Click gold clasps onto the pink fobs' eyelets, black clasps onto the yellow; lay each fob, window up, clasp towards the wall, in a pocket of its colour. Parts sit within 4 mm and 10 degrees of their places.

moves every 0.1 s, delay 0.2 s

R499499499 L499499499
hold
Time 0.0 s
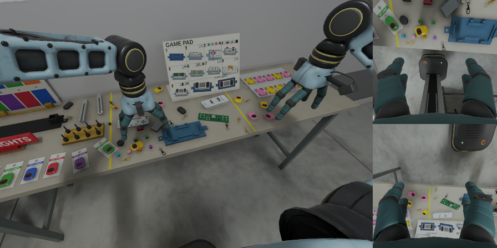C548 R579579337500600500406500465112t519434631i519566631m481566631r481434631e617557280 L469593330500600500594500535112t519566631i519434631m481434631r481566631e427517269 E480548

hold
hold
R500499498 L500500498
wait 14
L495499497500503500500
L489500494500508500500
L473501486500519500500
L458501478500530500500
L444502472500540500500e450498474
L437502467500546500500e445502467
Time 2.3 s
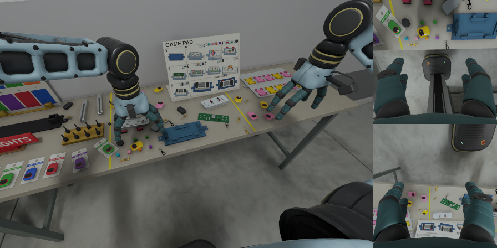C548 R578579337500600500406500465112t519434631i519566631m481566631r481434631e617557280 L461594326500600500599500517112t519566631i519434631m481434631r481566631e419516265 E480548

L434503464500549500500e444506462
L434503462499550500500
L435503457499550500500e443522451
L436503451499550500500
L438504446499550500500e449536438
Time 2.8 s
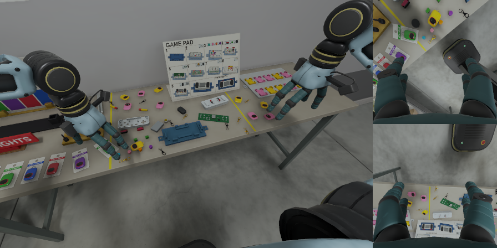C548 R579579337500600500406500465112t519434631i519566631m481566631r481434631e617557280 L437595314500600501589500455112t519566631i519434631m481434631r481566631e400518253 E480548

L439503444499550501500
L440504442499550501500
L441503440499550501500
L443504434499550501500
L445503429499550501500
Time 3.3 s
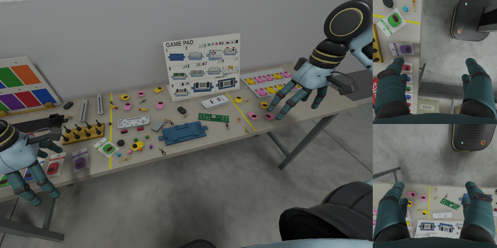C548 R579579337500600500406500465112t519434631i519566631m481566631r481434631e618557280 L408596289501600501528501404112t519566631i519434631m481434631r481566631e377536218 E480548

L447504424499550501500
L450504423498550501500e522564424
L453504425498548501500e530549433
L457504430498543501500e534528441
L466502445498533502500e528510456
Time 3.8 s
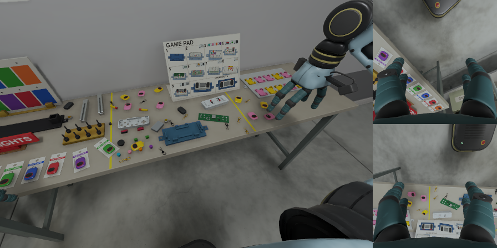C548 R579579337500600500406500465112t519434631i519566631m481566631r481434631e618557281 L388598262501600502463502407112t519566631i519434631m481434631r481566631e379558190 E480548

L477500462498521502500e519497472
L488500480498511501500
hold
hold
hold
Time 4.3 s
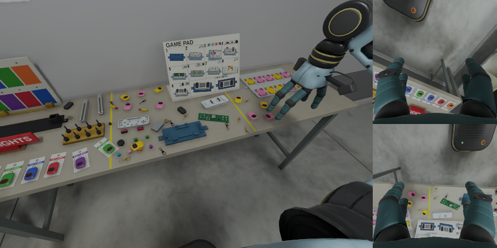C548 R579579338500600500406500465112t519434631i519566631m481566631r481434631e617557281 L376598244501600500430501428112t519566631i519434631m481434631r481566631e390564171 E480548

hold
hold
hold
hold
L500499498
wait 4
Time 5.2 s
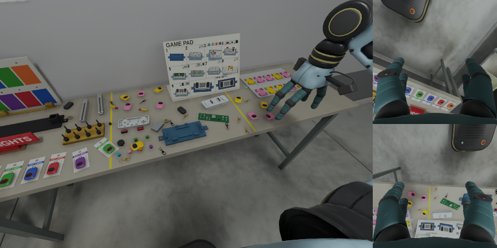C548 R579579338500600500406500465112t519434631i519566631m481566631r481434631e617557281 L376598243500600500430500428112t519566631i519434631m481434631r481566631e390564171 E480548

R499500499
R497499500501499499500
R493498501501497498500
R490497502502495497500
R487496502502494496500
R486495502502493494500
R486494501503493492500
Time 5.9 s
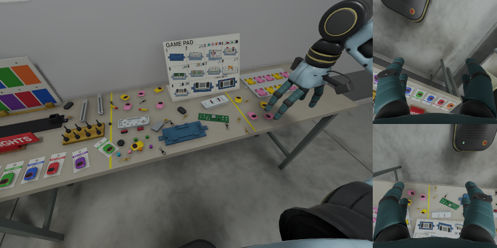C548 R577579338502600501407502463112t519434631i519566631m481566631r481434631e617555282 L376598243500600500430500428112t519566631i519434631m481434631r481566631e390564171 E480548

R488493500504494491500
R493491499504495489500e495483506
R499490498504496488500e497482502
R507490496505498487500e499462489
R516491493505501487500e502459479 L501500499
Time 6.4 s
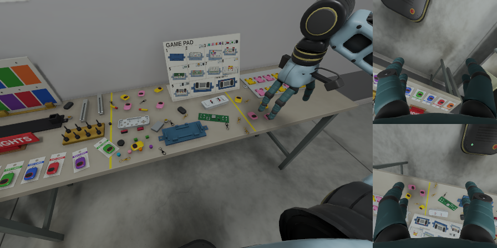C548 R572576339514599506412515454112t519434631i519566631m481566631r481434631e615549286 L376598243500600500430500428112t519566631i519434631m481434631r481566631e390564171 E480548

R529490489505506488500e504459469
R539492484504510489500e506466462
R544495480503512492500e506474458
R548499475502515494500e507482453
R549504470502517498500e508492449
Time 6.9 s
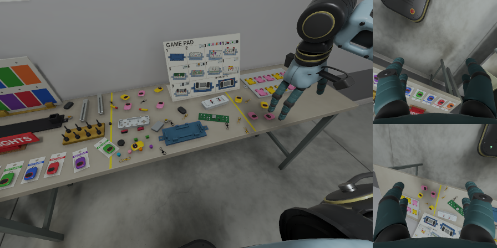C548 R579572337532594512416534458112t519434631i519566631m481566631r481434631e616534278 L376598243501600500430500428112t519566631i519434631m481434631r481566631e390564171 E480548

R548510466501518502500e508502447
R543517463500518506500e508511447
R536524461500518509500e506520449
R528530462500517512500e504526452
R518534465499515514500e503531457
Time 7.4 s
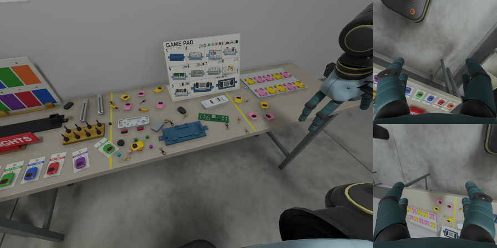C548 R600576323535594506408535482112t519434631i519566631m481566631r481434631e619533252 L376598243501600500430500428112t519566631i519434631m481434631r481566631e390564171 E480548

R509535469499513515500e501533463
R501534474499511516500e499534471
R495532479500509515500e498534475
R492528484500506514500e497529481
R491522488500504511500e497524486
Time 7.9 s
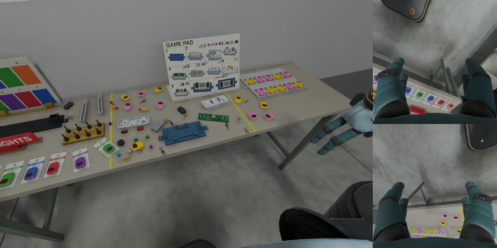C548 R606589310517599501401517500112t519434631i519566631m481566631r481434631e620543238 L376598243501600500430500428112t519566631i519434631m481434631r481566631e390564172 E480548

R492516492500503509500e498519491
R494510495e499512495
R497505498500501503500
hold
hold
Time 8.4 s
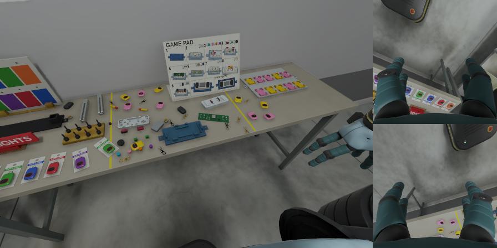C548 R602598305501600500400501507112t519434631i519566631m481566631r481434631e618554231 L376598243500600500430500428112t519566631i519434631m481434631r481566631e390564172 E480548

hold
E510504
E534513
E560524
E575530
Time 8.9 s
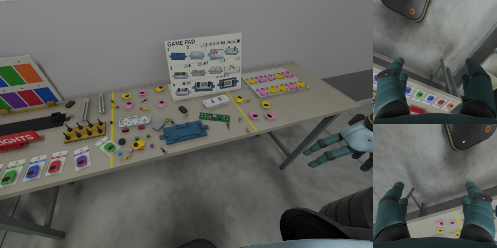C549 R604598303500600500400500510112t519434631i519566631m481566631r481434631e619554229 L377598246500600500429500430112t519566631i519434631m481434631r481566631e389564174 E481548

E568527
E544518
hold
hold
hold
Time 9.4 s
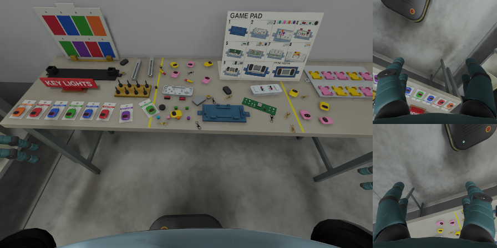C556 R622596268500600500409500541112t519434631i519566631m481566631r481434631e612551193 L388595286500600500410500456112t519566631i519434631m481434631r481566631e377562214 E499556

hold
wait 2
R498500502500504500500t500508500i500492500m500492500r500508500 L503500500500497501500t500492500i500508500m500508500r500492500
R496500505500510500500t500512500i500488500m500488500r500512500 L507500500499491501500t500488500i500512500m500512500r500488500e498494500
R490500513500523500500t500511500i500489500m500489500r500511500 L516500500498477501500t500488500i500512500m500512500r500488500e497486504
R485500521500537500500t500511499i500489499m500489499r500511499e514497519 L526500500498463500500t500489500i500511500m500511500r500489500e496483506
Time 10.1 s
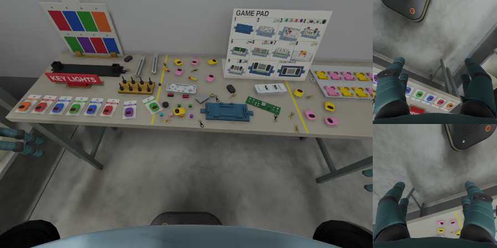C556 R622596267500600500411500546102t519441632i519560632m481560632r481440632e612551192 L390595288500600499411499454103t519559631i519440632m481440632r481560632e376561216 E500556

R480500529500549500500t500511500i500489500m500489500r500511500e519496527 L536500499497451501500t500489500i500511500m500511500r500489500e495485512
R477500532500556500500t500511495i500489497m500489497r500511497e522498532 L541500500497444501500t500489495i500511497m500511497r500489497e494490518
R475500534500560500500t500513488i500488490m500488490r500512490 L543499501496441502500t500489489i500511492m500511492r500489492e493491525
R474500535500561500500t500517482i500486485m500486485r500514485 L542500503496439502500t500484482i500513485m500513485r500486485e494490531
R474500535501562500500t500514485i500485484m500485484r500515484 L542500505496439503500t500486485i500515483m500515483r500485483e495491536
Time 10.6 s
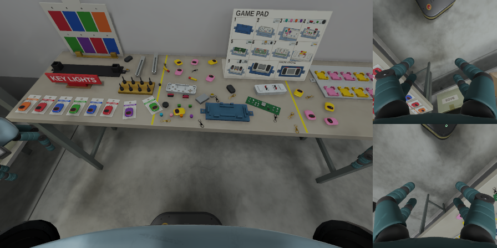C556 R614596277501600500452501588072t519457629i519545630m481545630r481455630e618550200 L402596288499600496453496412072t519543629i519455630m481455630r481545630e375556220 E500556

R474499535501562500500t500505496i500492495m500492495r500508495 L541500508496439504500t500489489i500513486m500513486r500487486
R474500534501562500500t500507498i500486494m500486494r500514494 L542499508497439504500t500491494i500510490m500510490r500491490
R474500534501562500500t500500499i500498497m500498497r500503497 L544500507496439505500t500492496i500509494m500509494r500491494
R475500534501562500500t500508494i500489494m500489494r500511494 L546500505496439506500t500491498i500508497m500508497r500492497
R475499534502562500500t500499498i500502497m500502497r500498497 L547501502496439507500i500509498m500509498r500491498
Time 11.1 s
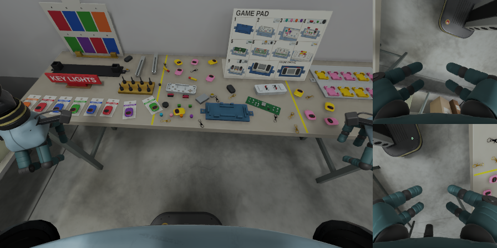C556 R602596293501600499549501587035t519474614i519525615m481525615r481475615e627548222 L422595291500599489548490413032t519523610i519475611m481475611r481526611e373551239 E500556

R475500534502562500500t500504497i500493495m500493495r500507495 L547508500497439507500t500496499i500502498m500502498r500498498
R474502534501562500500t500496501i500504499m500504499r500495499 L546516498497440508500t500492496i500510494m500510494r500490494
R474510533501562500500i500504500m500504500r500496500 L541528496497447507500t500498499i500504498m500504498r500496498e512498539
R475519533501560500500 L533536496497457506500t500495497i500510495m500510495r500490495e513501534
R478531528501552499500 L521535496498472503500t500504502i500498503m500498503r500502503
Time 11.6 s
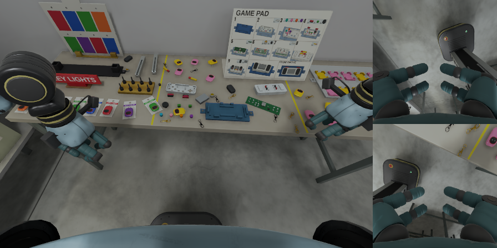C556 R593596307501600499597500524032t519475611i519523611m481523611r481477611e628549238 L440599291500599484597496475014t519514607i519484607m481484607r481516607e375548256 E500556

R482539522501542499500 L511528495500485501500
R488536513501527500500 L504517493t500504503
R494528506502514500500 L500508491
R498516501 L499502490
R500507499501502500500 L499500490500500500500
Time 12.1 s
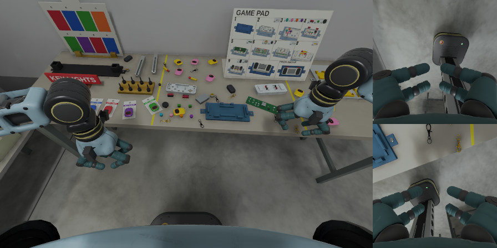C557 R585611317501600499591499460038t519473612i519527612m481527612r481473612e626554253 L448611288502598483600499507017t519517609i519484609m481484609r481516609e378549264 E500556

R500502499 L499500493
L499500496
hold
hold
hold
hold
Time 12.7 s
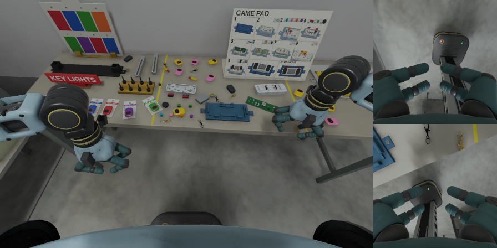C556 R585613318501600500591499458038t519473612i519527612m481527612r481473612e626554254 L447611286502598483600500507017t519517609i519483609m481483609r481517609e378550262 E500556

R500499499
R500498498
hold
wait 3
B502498500
B506492499
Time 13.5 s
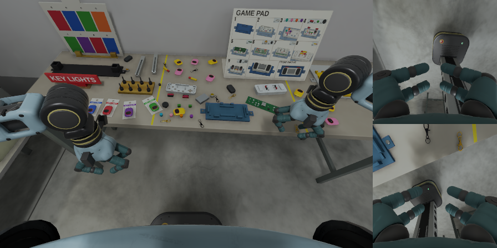C556 R585612317501600500591499458038t519473612i519527612m481527612r481473612e626554253 L447611286502598483600500507017t519517609i519483609m481483609r481517609e378550262 E500556

B513483497
B521474496
B527466495
B531459494
B535454493
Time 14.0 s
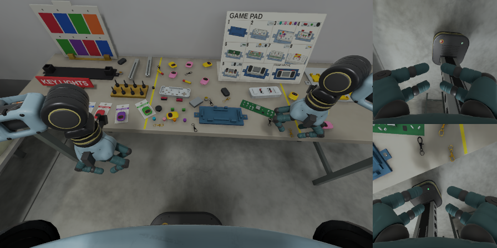C556 R585612318501600500591499458038t519473612i519527612m481527612r481473612e625554253 L448611287502598483600499507017t519517609i519483609m481483609r481517609e377550262 E500556

B538451493
R500500499 B540449492
B540449492
B539451493
B536454493
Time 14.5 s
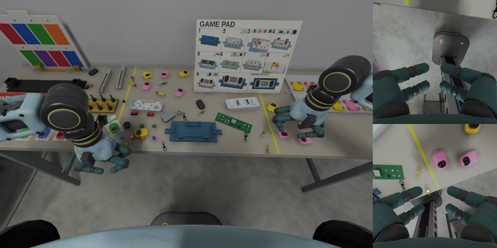C557 R584613317501600500591499458038t519473612i519527612m481527612r481473612e626554253 L447611286502598483600500507017t519517609i519483609m481483609r481517609e378550262 E500556

B533458494
B528464495
B522471496
B516479496
B509488498
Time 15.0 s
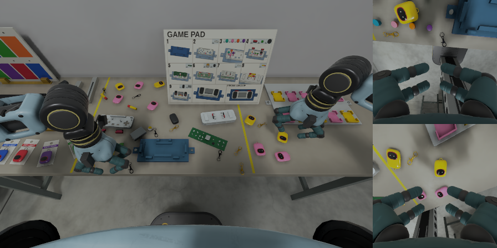C557 R584613317500600499591499458038t519473612i519527612m481527612r481473612e623554251 L447611286501598482600500507017t519517609i519483609m481483609r481517609e375550260 E500556

hold
hold
hold
hold
hold
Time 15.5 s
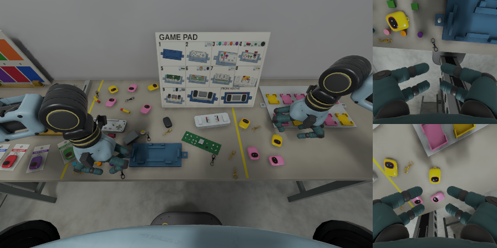C556 R585612317501600500591499458038t519473612i519527612m481527612r481473612e626554254 L447611286502598483600499507017t519517609i519483609m481483609r481517609e378550262 E500556

R501503500
R500505500
R501513502
R502523504
R502532504
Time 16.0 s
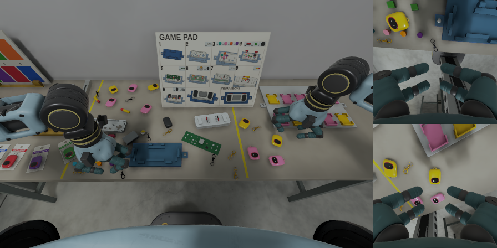C556 R585614318501600500591499458038t519473612i519527612m481527612r481473612e626554253 L447611286502598483600500507017t519517609i519483609m481483609r481517609e378550262 E500556

R502536503
R501537501
R500535499
R500528499
R500520499
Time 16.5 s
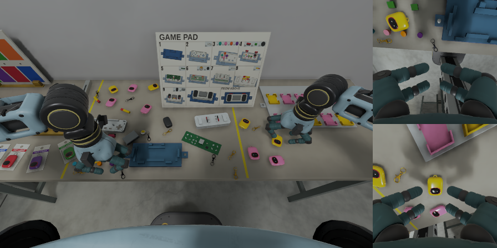C556 R585629319501600499591499458038t519473612i519527612m481527612r481473612e624558256 L447611286502598483600500507017t519517609i519483609m481483609r481517609e378550262 E500556

R500511499
hold
hold
hold
hold
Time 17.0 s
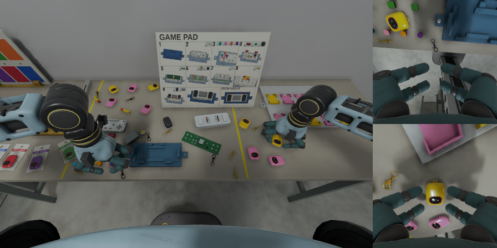C556 R585635319501600500591499458038t519473612i519527612m481527612r481473612e624560257 L447611286502598483600500507017t519517609i519483609m481483609r481517609e378550262 E500556

R499500499
R499501499
hold
R500501499
R500501499
R500501499
R500501499
R500501499
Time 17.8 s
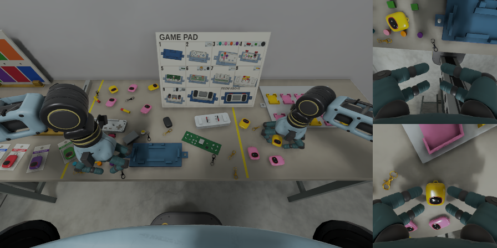C556 R585635319501600500591499458038t519473612i519527612m481527612r481473612e624560257 L447611286502598483600500507017t519517609i519483609m481483609r481517609e378550262 E500556

R500502499
hold
R500501500
R500501500
hold
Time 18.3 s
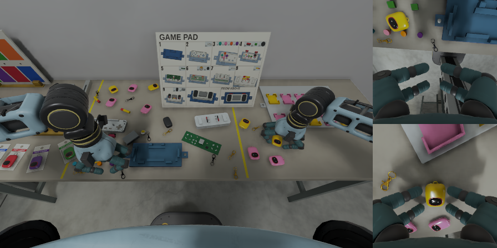C556 R585636319501600500591499458038t519473612i519527612m481527612r481473612e624560257 L447611286502598483600500507017t519517609i519483609m481483609r481517609e378550262 E500556

R499501499
R499501499
R500502499
R500501499
hold
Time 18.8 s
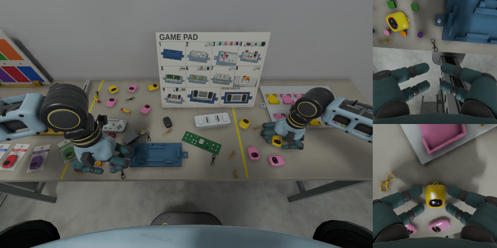C556 R585637319501600500591499458038t519473612i519527612m481527612r481473612e624560257 L447611286502598483600500507017t519517609i519483609m481483609r481517609e378550262 E500556

hold
hold
R500500499
hold
R500501499
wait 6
R499501498
hold
hold
R499502498
Rr500499500
hold
Rr500499501
hold
hold
Rt500499501r500498501
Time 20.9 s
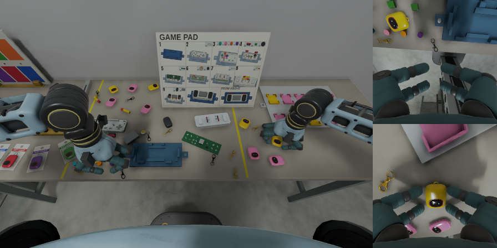C556 R585637319501600500591499458038t519473611i519527611m481527611r481473611e624560257 L447611286502598483600499507017t519517609i519483609m481483609r481517609e378550262 E500556

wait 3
R501501500
R502500500
R503501501
Rt500502498i500497498m500497498r500502498
R502503500
R501505499t500503498r500503498
R500504499t500504499i500497499m500497499r500504499
Rt500505500i500496500m500496500r500505500
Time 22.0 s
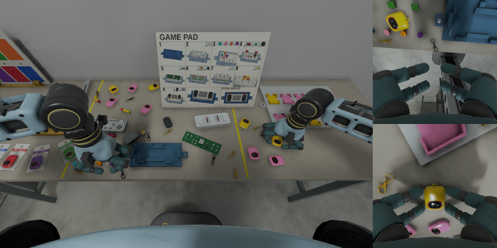C556 R586638319501600500591499458034t519475610i519525610m481525610r481474610e624560257 L447611286502598483600499507017t519517609i519483609m481483609r481517609e378550262 E500556

Rt500505500i500495500m500495500r500505500
Rt500501500i500499500m500499500r500501500
Rt500505497i500492495m500492495r500507496
Rt500509493i500484490m500485490r500514490
Rt500513491i500480486m500481486r500519487
Rt500510494i500483489m500484490r500516490
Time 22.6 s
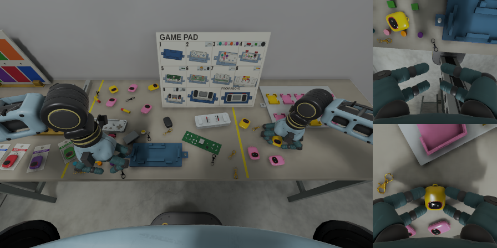C556 R586638320501600500591499458028t519478609i519523609m481522609r481478609e624561257 L447611286502598483600499507017t519517609i519483609m481483609r481517609e378550263 E500556

Rt500508496i500487492m500489494r500511494
Ri500489494
Rm500490494r500511493
Rt500507495i500488493m500489493r500512492
L500501502
Rt500508495i500487492m500488492r500513491 L500503506
L500510509500501500500
